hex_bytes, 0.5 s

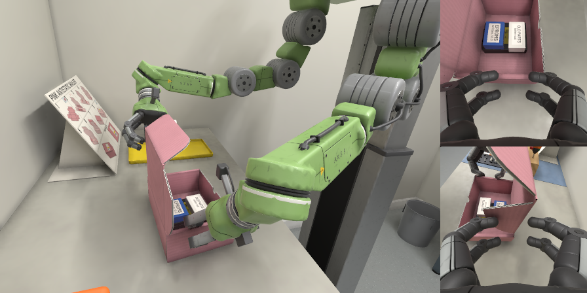R -163 255 571, 21 63 -74, -89 -18 -41, 44, tips 19 -30 132, 18 29 130, -18 30 130, -18 -30 131. L 12 346 385, -27 78 57, 91 1 42, 45, tips 18 30 131, 18 -31 131, -18 -29 131, -18 29 131. Base. Camera 410, 3 39 92, 100 -7 0

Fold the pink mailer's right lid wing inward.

85480E865800800800A8F7F88087F18008008008008008008008008007FD8027FD80080080091780080080080080C7FE800800800800800800800800800
